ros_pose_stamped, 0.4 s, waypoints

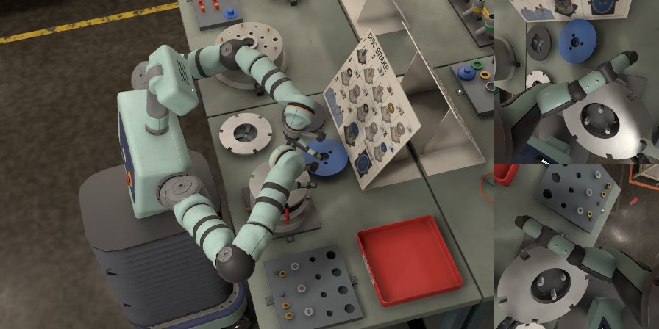R 346 -249 1062, 14 70 -70, -47 -57 -67, 81, tips 101 3 42, 18 102 98, 4 104 101. L 390 -180 1063, -53 -46 -71, -28 -70 66, 81, tips 101 -4 42, 19 -106 95, 3 -108 100. Base. Camera 66 -1219 2545, 12 58 -80, 95 -29 -7
right_pose: {position: {x: 0.3457, y: -0.2493, z: 1.0619}, orientation: {x: -0.886, y: 0.252, z: 0.029, w: 0.389}}
right_gripper: {position: 0.0806}
right_thumb: {thumb_x: 0.1008, thumb_y: 0.0033, thumb_z: 0.0424}
right_index: {index_x: 0.0182, index_y: 0.1024, index_z: 0.0976}
right_middle: {middle_x: 0.0036, middle_y: 0.1044, middle_z: 0.1011}
left_pose: {position: {x: 0.3896, y: -0.1800, z: 1.0635}, orientation: {x: 0.895, y: -0.233, z: -0.217, w: 0.313}}
left_gripper: {position: 0.0806}
left_thumb: {thumb_x: 0.1008, thumb_y: -0.0035, thumb_z: 0.0423}
left_index: {index_x: 0.0190, index_y: -0.1060, index_z: 0.0954}
left_middle: {middle_x: 0.0027, middle_y: -0.1081, middle_z: 0.0997}
base: {forward: 0.0000, left: 0.0000, turn_left: 0.000}

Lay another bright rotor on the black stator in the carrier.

right_pose: {position: {x: 0.3480, y: -0.2443, z: 1.0198}, orientation: {x: -0.881, y: 0.251, z: 0.023, w: 0.400}}
right_gripper: {position: 0.0722}
right_thumb: {thumb_x: 0.1004, thumb_y: 0.0031, thumb_z: 0.0430}
right_index: {index_x: 0.0172, index_y: 0.0845, index_z: 0.1055}
right_middle: {middle_x: 0.0048, middle_y: 0.0850, middle_z: 0.1068}
left_pose: {position: {x: 0.3825, y: -0.1858, z: 1.0207}, orientation: {x: 0.889, y: -0.232, z: -0.223, w: 0.325}}
left_gripper: {position: 0.0755}
left_thumb: {thumb_x: 0.1010, thumb_y: -0.0037, thumb_z: 0.0421}
left_index: {index_x: 0.0196, index_y: -0.0896, index_z: 0.1044}
left_middle: {middle_x: 0.0024, middle_y: -0.0860, middle_z: 0.1069}
base: {forward: 0.0000, left: 0.0001, turn_left: 0.000}
